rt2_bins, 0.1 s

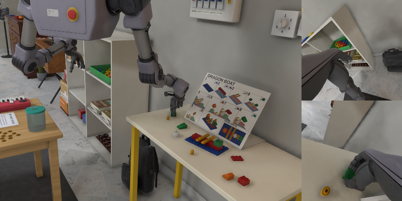R 572 -244 21, 0 0 -100, 90 43 0, 29, tips 15 24 124, 22 69 125, 5 67 126, -11 40 66, -27 38 59. L 487 386 219, 0 0 -100, -100 0 0, 96, tips 15 12 123, 26 -105 124, 5 -106 125, -16 -106 122, -40 -102 103. Base. Camera -895 -684 647, 87 35 -34, 39 -92 5

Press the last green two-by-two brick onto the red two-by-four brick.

0 128 128 128 128 128 128 217 128 134 127 128 129 128 128 126 127 128 128 128 128 128 128 128 128 128 128 128 128 0 128 128 128 128 128 128 128 128 128 128 128 128 128 128 128 128 128 128
